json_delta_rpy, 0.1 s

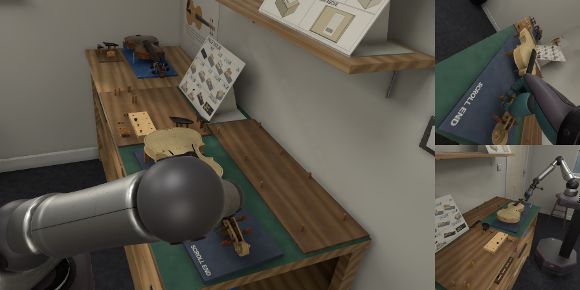R 473 128 83, 31 1 -95, -7 100 -1, 0, tips 16 39 124, 18 54 126, 7 45 63, -10 43 56, -22 42 51. Base. Camera 158 -529 775, 35 78 -52, 93 -36 8

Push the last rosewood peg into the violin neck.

{"arm": {"position": {"x": 2.0, "y": -0.5, "z": -0.6}, "thumb": {"thumb_x": 0.4, "thumb_y": 2.0, "thumb_z": -0.7}, "index": {"index_x": 0.4, "index_y": -2.0, "index_z": -0.7}}}
